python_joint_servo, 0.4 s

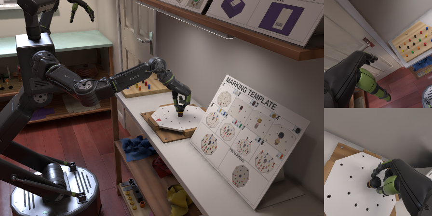R joints 68 67 -46 70 63 -73 16, 553 -559 75, -1 0 -100, 95 -32 -1, 5, tips -2 33 124, 31 62 125, 6 45 70, -10 42 62, -22 41 56. L joints 147 51 -79 119 114 -106 73, 288 174 343, 0 0 -100, -100 0 0, 96, tips 15 12 123, 21 -106 124, 4 -106 125, -13 -107 122, -28 -104 102. Torso joints 326. Base. Camera -25 -1737 685, 35 84 -42, 92 -38 0
right.servo_j([1.185, 1.170, -0.811, 1.228, 1.102, -1.278, 0.279])
right.gripper.move(0.005)
right.move_thumb(-0.002, 0.033, 0.124)
right.move_index(0.031, 0.062, 0.125)
right.move_middle(0.006, 0.045, 0.070)
right.move_ring(-0.010, 0.042, 0.062)
right.move_little(-0.022, 0.041, 0.056)
left.servo_j([2.558, 0.882, -1.378, 2.069, 1.994, -1.855, 1.270])
left.gripper.move(0.096)
left.move_thumb(0.015, 0.012, 0.123)
left.move_index(0.021, -0.106, 0.124)
left.move_middle(0.004, -0.106, 0.125)
left.move_ring(-0.013, -0.107, 0.122)
left.move_little(-0.028, -0.104, 0.102)
torso.move(0.326)
base.move(0.000, 0.000, 0.000)

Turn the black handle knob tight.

right.gripper.move(0.001)
right.move_thumb(0.011, 0.038, 0.123)
right.move_index(0.023, 0.055, 0.123)
right.move_little(-0.021, 0.041, 0.055)
